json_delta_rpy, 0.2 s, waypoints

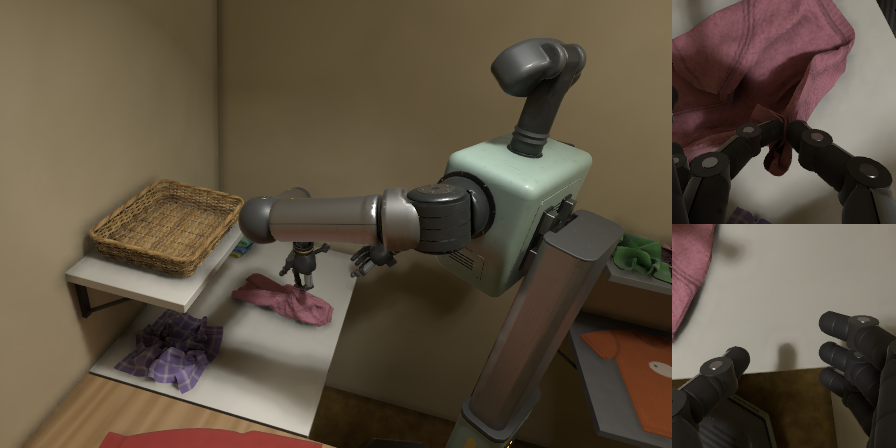R 496 -125 887, 54 34 -77, 53 -85 0, 50, tips 0 -34 145, 23 33 147, 0 33 146, -23 33 147. L 499 129 929, 1 -9 -100, -99 16 -3, 0, tips 0 10 146, 23 -79 145, 0 -7 148, -23 -83 143. Base. Camera -250 872 1833, 56 -64 -53, -69 -71 13

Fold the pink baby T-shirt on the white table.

{"right": {"position": {"x": 0.1, "y": 0.0, "z": 0.1}, "thumb": {"thumb_x": 0.0, "thumb_y": -0.5, "thumb_z": 0.1}, "index": {"index_x": 0.0, "index_y": 0.4, "index_z": 0.1}, "middle": {"middle_x": 0.0, "middle_y": -0.6, "middle_z": 0.4}, "ring": {"ring_x": 0.0, "ring_y": -0.6, "ring_z": 0.4}}, "left": {"position": {"x": -3.8, "y": 1.7, "z": 2.2}, "rotation": {"roll": 0.1, "pitch": 0.3, "yaw": -1.0}, "thumb": {"thumb_x": 0.0, "thumb_y": -31.1, "thumb_z": -18.6}, "index": {"index_x": 0.0, "index_y": -0.1, "index_z": -0.1}, "middle": {"middle_x": 0.0, "middle_y": 44.7, "middle_z": -33.8}, "ring": {"ring_x": 0.0, "ring_y": -4.7, "ring_z": -3.9}}, "base": {"forward": 0.1, "left": 0.1, "turn_left": 0.0}}
